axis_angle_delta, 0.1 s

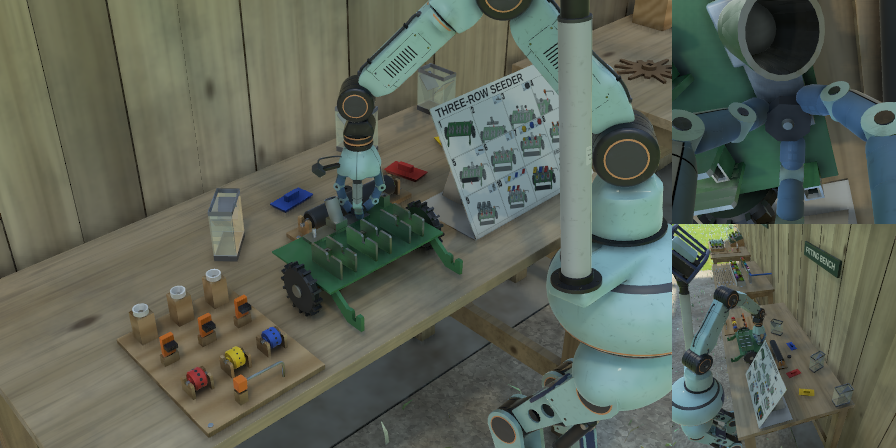R 368 311 92, -1 0 -100, 68 -73 -1, 24, tips 0 -19 146, 24 4 146, -11 14 145. Base. Camera -803 1302 1054, 66 -52 -55, -64 -77 -4

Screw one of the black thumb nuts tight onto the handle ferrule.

position: 0.2 0.2 0.2; rotation: 0.00 -0.02 -1.00 20.5; gripper: 0.9; thumb: 0.0 2.2 -1.2; index: -3.5 -0.5 -1.9; middle: 1.5 -2.2 -1.5
base: 0.0 0.0 0.0
